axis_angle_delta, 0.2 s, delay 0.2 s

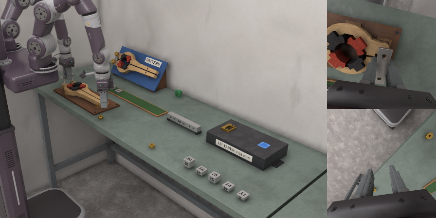R 208 -432 193, -1 1 -100, 61 79 0, 38. L 386 217 81, -1 0 -100, -2 100 0, 25. Base. Camera -688 -1811 961, 60 66 -44, 74 -67 0

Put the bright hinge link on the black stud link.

right position: 0.0 0.0 0.0
left position: 0.1 -0.1 -1.5; rotation: 0.52 -0.49 -0.70 0.6; gripper: 0.0
base: 0.0 0.0 0.0
